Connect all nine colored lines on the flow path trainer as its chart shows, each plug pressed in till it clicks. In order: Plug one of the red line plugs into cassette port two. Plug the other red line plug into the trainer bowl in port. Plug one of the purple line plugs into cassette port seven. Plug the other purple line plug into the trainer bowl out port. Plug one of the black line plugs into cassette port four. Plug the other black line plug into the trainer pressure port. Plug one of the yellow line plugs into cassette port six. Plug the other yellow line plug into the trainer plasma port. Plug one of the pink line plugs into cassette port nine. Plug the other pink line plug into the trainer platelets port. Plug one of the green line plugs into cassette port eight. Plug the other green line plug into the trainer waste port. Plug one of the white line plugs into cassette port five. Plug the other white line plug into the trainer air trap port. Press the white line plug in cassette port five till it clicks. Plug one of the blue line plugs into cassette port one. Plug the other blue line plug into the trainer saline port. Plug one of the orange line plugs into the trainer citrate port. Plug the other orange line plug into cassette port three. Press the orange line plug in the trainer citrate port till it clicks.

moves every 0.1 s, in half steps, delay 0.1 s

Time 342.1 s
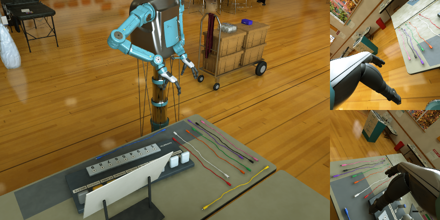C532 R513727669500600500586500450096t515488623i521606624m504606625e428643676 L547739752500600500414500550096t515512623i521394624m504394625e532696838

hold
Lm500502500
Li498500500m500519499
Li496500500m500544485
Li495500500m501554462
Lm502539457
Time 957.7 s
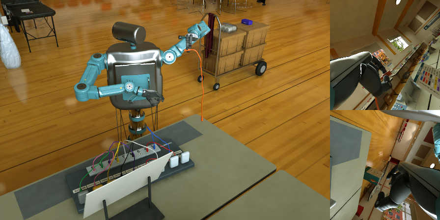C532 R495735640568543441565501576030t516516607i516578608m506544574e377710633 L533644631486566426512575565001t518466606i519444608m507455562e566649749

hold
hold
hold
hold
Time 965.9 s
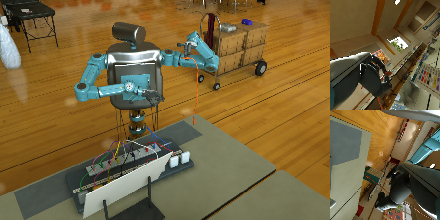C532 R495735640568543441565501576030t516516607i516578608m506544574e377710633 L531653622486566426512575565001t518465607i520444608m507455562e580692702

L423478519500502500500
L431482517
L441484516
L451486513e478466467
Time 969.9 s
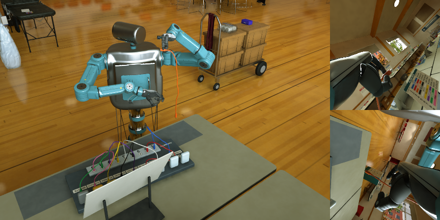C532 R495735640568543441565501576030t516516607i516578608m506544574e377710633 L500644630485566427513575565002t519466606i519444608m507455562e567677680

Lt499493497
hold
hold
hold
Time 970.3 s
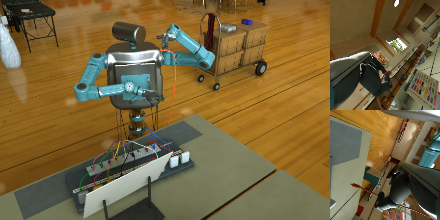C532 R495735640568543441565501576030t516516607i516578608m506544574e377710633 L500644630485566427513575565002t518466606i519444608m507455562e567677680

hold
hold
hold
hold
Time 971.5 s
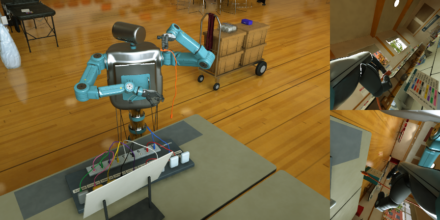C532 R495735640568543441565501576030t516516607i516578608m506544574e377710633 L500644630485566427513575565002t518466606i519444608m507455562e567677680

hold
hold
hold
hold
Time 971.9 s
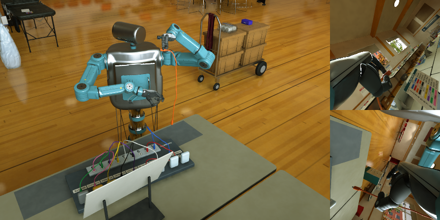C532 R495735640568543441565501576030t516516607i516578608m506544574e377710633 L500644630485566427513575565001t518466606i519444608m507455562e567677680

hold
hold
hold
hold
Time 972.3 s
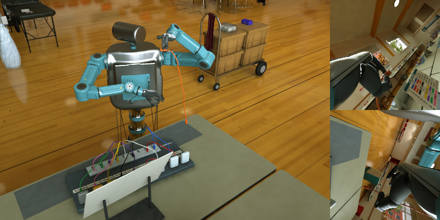C532 R495735640568543441565501576030t516516607i516578608m506544574e377710633 L500644630485566427513575565002t518466606i519444608m507455562e567677680

hold
hold
hold
hold
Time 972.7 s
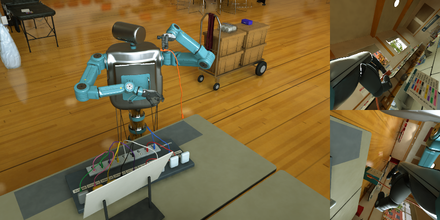C532 R495735640568543441565501576030t516516607i516578608m506544574e377710633 L500644630485566427513575565002t518466606i519444608m507455562e567677680

hold
hold
hold
hold
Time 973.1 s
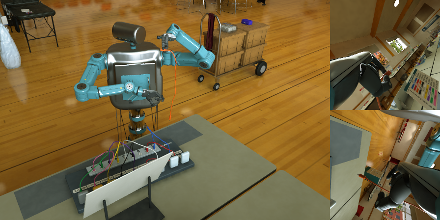C532 R495735640568543441565501576030t516516607i516578608m506544574e377710633 L500644630485566427513575565002t518466606i519444608m507455562e567677680

hold
hold
hold
hold
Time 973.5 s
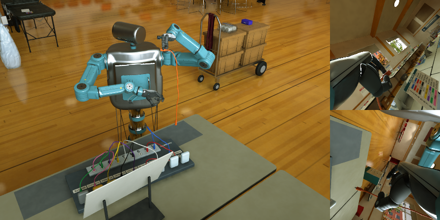C532 R495735640568543441565501576030t516516607i516578608m506544574e377710633 L500644630485566427513575565002t518466606i519444608m507455562e567677680

hold
hold
hold
hold
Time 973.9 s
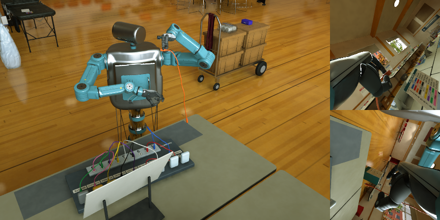C532 R495735640568543441565501576030t516516607i516578608m506544574e377710633 L500644630485566427513575565002t518466606i519444608m507455562e567677680

hold
hold
hold
hold
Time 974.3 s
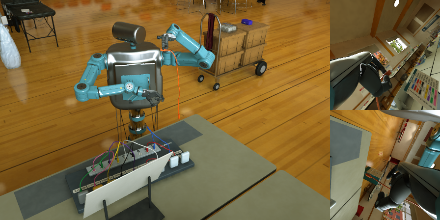C532 R495735640568543441565501576030t516516607i516578608m506544574e377710633 L500644630485566427513575565002t518466606i519444608m507455562e567677680

hold
hold
hold
hold
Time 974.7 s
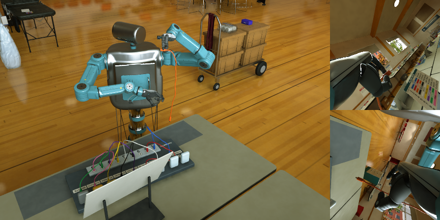C532 R495735640568543441565501576030t516516607i516578608m506544574e377710633 L500644630485566427513575565002t518466606i519444608m507455562e567677680

hold
hold
hold
hold
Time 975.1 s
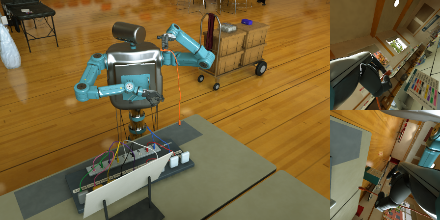C532 R495735640568543441565501576030t516516607i516578608m506544574e377710633 L500644630485566427513575565002t518466606i519444608m507455562e567677680

hold
hold
hold
hold
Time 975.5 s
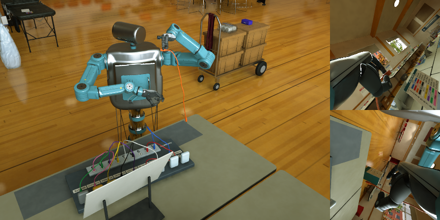C532 R495735640568543441565501576030t516516607i516578608m506544574e377710633 L500644630485566427513575565002t518466606i519444608m507455562e567677680

hold
hold
hold
hold
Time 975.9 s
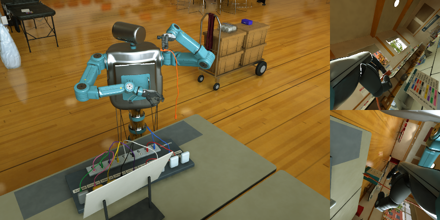C532 R495735640568543441565501576030t516516607i516578608m506544574e377710633 L500644630485566427513575565002t518466606i519444608m507455562e567677680

hold
hold
hold
hold
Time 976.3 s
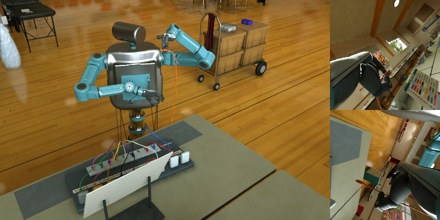C532 R495735640568543441565501576030t516516607i516578608m506544574e377710633 L500644630485566427513575565002t518466606i519444608m507455562e567677680

hold
hold
hold
hold
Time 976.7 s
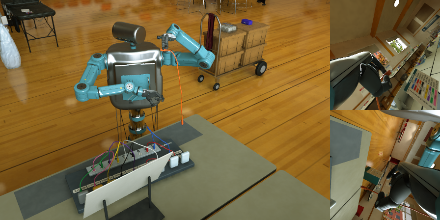C532 R495735640568543441565501576030t516516607i516578608m506544574e377710633 L500644630485566427513575565002t518466606i519444608m507455562e567677680

hold
hold
hold
hold
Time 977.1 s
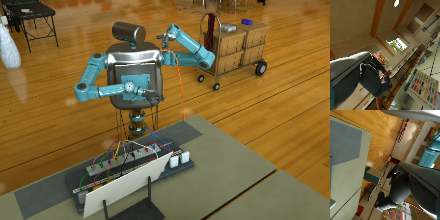C532 R495735640568543441565501576030t516516607i516578608m506544574e377710633 L500644630485566427513575565002t518466606i519444608m507455562e567677680

hold
hold
hold
hold
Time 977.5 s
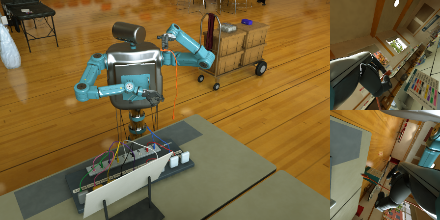C532 R495735640568543441565501576030t516516607i516578608m506544574e377710633 L500644630485566427513575565002t518466606i519444608m507455562e567677680

hold
hold
hold
hold
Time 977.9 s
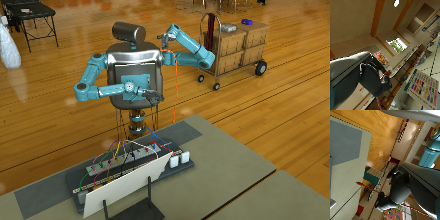C532 R495735640568543441565501576030t516516607i516578608m506544574e377710633 L500644630485566427513575565002t518466606i519444608m507455562e567677680

hold
hold
hold
hold
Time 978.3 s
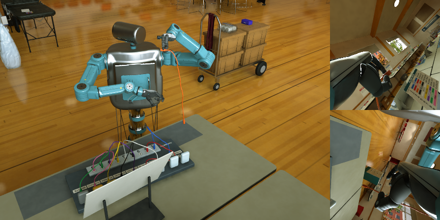C532 R495735640568543441565501576030t516516607i516578608m506544574e377710633 L500644630485566427513575565002t518466606i519444608m507455562e567677680

hold
hold
hold
hold
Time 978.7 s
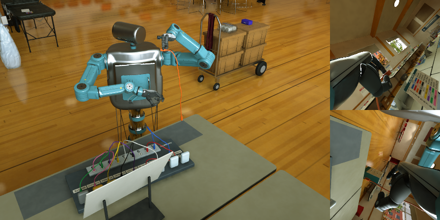C532 R495735640568543441565501576030t516516607i516578608m506544574e377710633 L500644630485566427513575565002t518466606i519444608m507455562e567677680

hold
hold
hold
hold
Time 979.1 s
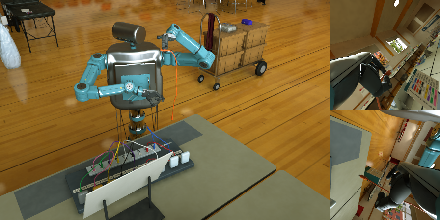C532 R495735640568543441565501576030t516516607i516578608m506544574e377710633 L500644630485566427513575565002t518466606i519444608m507455562e567677680

hold
hold
hold
hold
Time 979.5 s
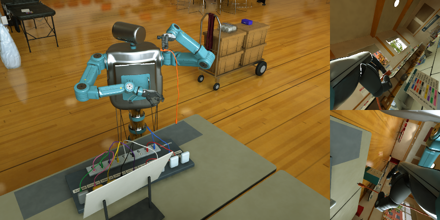C532 R495735640568543441565501576030t516516607i516578608m506544574e377710633 L500644630485566427513575565002t518466606i519444608m507455562e567677680

hold
hold
hold
hold
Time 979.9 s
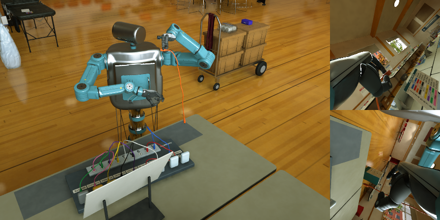C532 R495735640568543441565501576030t516516607i516578608m506544574e377710633 L500644630485566427513575565002t518466606i519444608m507455562e567677680

hold
hold
hold
hold
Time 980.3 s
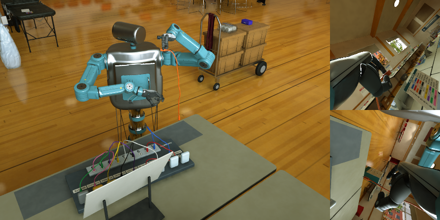C532 R495735640568543441565501576030t516516607i516578608m506544574e377710633 L500644630485566427513575565002t518466606i519444608m507455562e567677680

hold
hold
hold
hold
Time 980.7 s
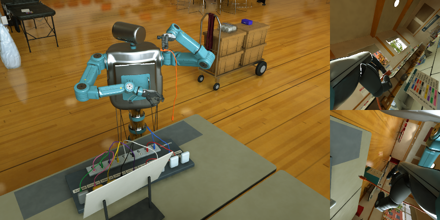C532 R495735640568543441565501576030t516516607i516578608m506544574e377710633 L500644630485566427513575565002t518466606i519444608m507455562e567677680

hold
hold
hold
hold
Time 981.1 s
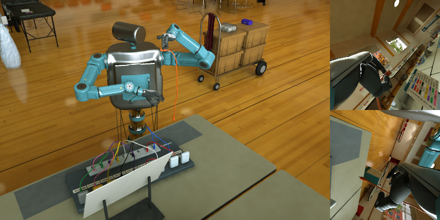C532 R495735640568543441565501576030t516516607i516578608m506544574e377710633 L500644630485566427513575565002t518466606i519444608m507455562e567677680

hold
hold
hold
hold
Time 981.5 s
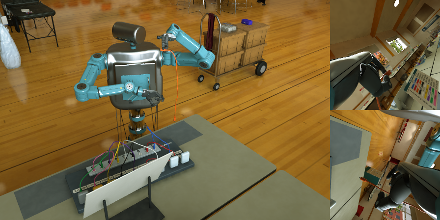C532 R495735640568543441565501576030t516516607i516578608m506544574e377710633 L500644630485566427513575565002t518466606i519444608m507455562e567677680

hold
hold
hold
hold
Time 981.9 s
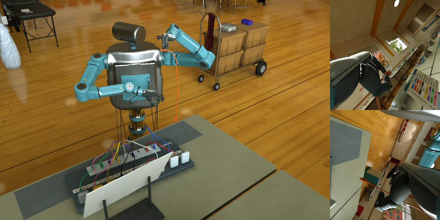C532 R495735640568543441565501576030t516516607i516578608m506544574e377710633 L500644630485566427513575565002t518466606i519444608m507455562e567677680

hold
hold
hold
hold
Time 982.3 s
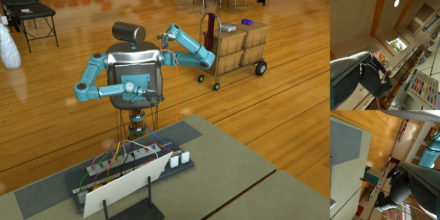C532 R495735640568543441565501576030t516516607i516578608m506544574e377710633 L500644630485566427513575565002t518466606i519444608m507455562e567677680

hold
hold
hold
hold
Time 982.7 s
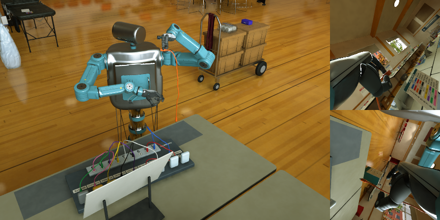C532 R495735640568543441565501576030t516516607i516578608m506544574e377710633 L500644630485566427513575565002t518466606i519444608m507455562e567677680

hold
hold
hold
hold
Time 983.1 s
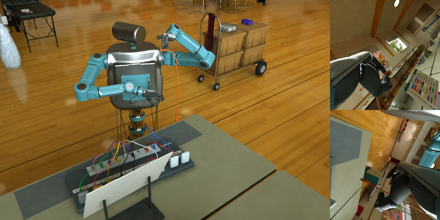C532 R495735640568543441565501576030t516516607i516578608m506544574e377710633 L500644630485566427513575565002t518466606i519444608m507455562e567677680

hold
hold
hold
hold
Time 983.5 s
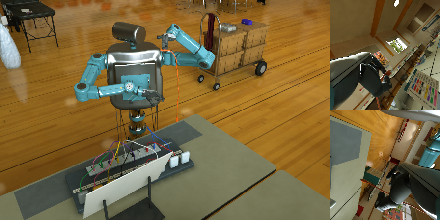C532 R495735640568543441565501576030t516516607i516578608m506544574e377710633 L500644630485566427513575565002t518466606i519444608m507455562e567677680

hold
hold
hold
hold
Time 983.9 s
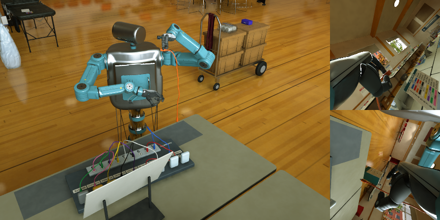C532 R495735640568543441565501576030t516516607i516578608m506544574e377710633 L500644630485566427513575565002t518466606i519444608m507455562e567677680

hold
hold
hold
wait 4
Lt499494497i502507496
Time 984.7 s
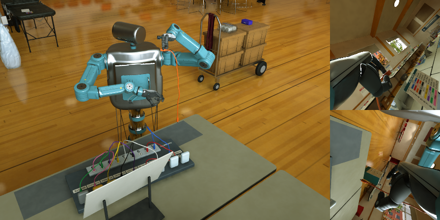C532 R495735640568543441565501576030t516516607i516578608m506544574e377710633 L500644630485566427513575565002t518466606i519444608m507455562e567677680

R504504500
R510512497
R522524497
R538540493
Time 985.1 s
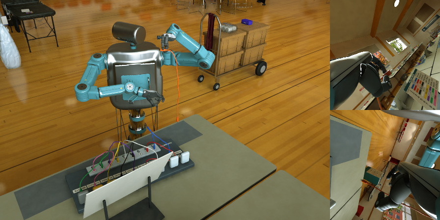C532 R495736640568543441565500576030t516516607i516578608m506544574e378710633 L500644630485566427513575565001t517466606i520444608m507455562e567677680

R551554490
R555560488
R549554491
R536538494
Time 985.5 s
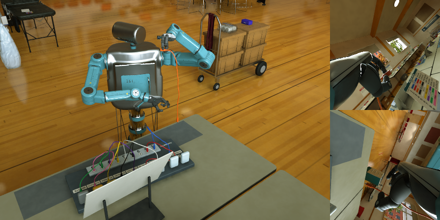C532 R504745639568543441565500576030t516516607i516578608m506544574e387717634 L500644630485566427513575565001t517466606i520444608m507455562e567677680

R520522497
R508510497
hold
hold
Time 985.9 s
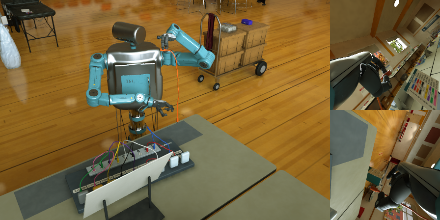C532 R510752637568543441565501576030t516516607i516578608m506544574e392721635 L500644630485566427513575565001t517466606i520444608m507455562e567677680

hold
hold
hold
hold
hold
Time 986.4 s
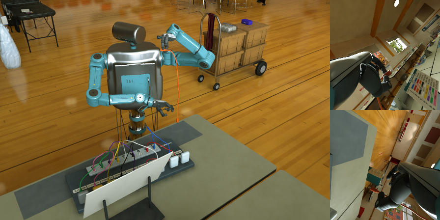C532 R510752637568543441565501576030t516516607i516578608m506544574e392721635 L500644630485566427513575565001t517466606i520444608m507455562e567677680

hold
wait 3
Lt501494497i500507496
hold
R506504494
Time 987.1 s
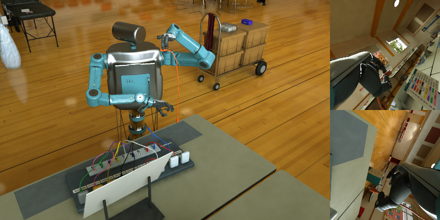C532 R510752637568543441565501576030t516516607i516578608m506544574e392721635 L500644630485566427513575565002t517466606i520444608m507455562e567677680

R515512483
R526520472
R534526464
R535522461
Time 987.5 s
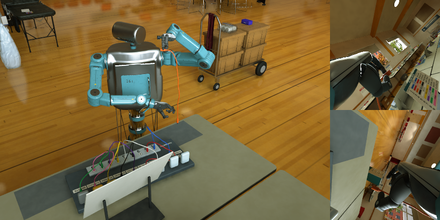C532 R513754634568543441565500576030t516516607i516578608m506544574e395720635 L500644630485566427513575565002t518466606i519444608m507455562e567677680

R534514466t500501500i500499500
R532506470t501503499
R532504474t501504499i501497499m500500499
R523504480i500497500m500499500
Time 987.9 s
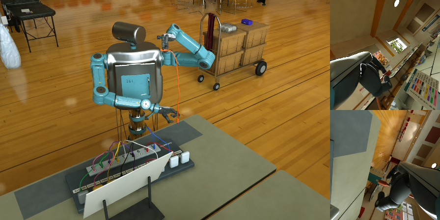C532 R521758626568543441565500576028t516517607i516577608m506544574e404715635 L500644630485566427513575565002t518466606i519444608m507455562e567677680

Rt500501500i500499500
R502500498t500503499i500497499m500500498
Rt500499500i500499500m500501500
Rt500501500i500497500m500500499
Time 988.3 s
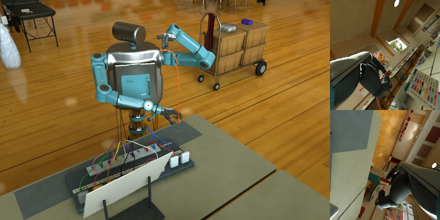C532 R524758624568543441565501576023t516521606i516574607m506543574e408713635 L500644630485566427513575565002t518466606i519444608m507455562e567677680

Rt500502501i500496501m500500501
Ri500495500
Rt501504500i501495500
Rt501504500i501495500
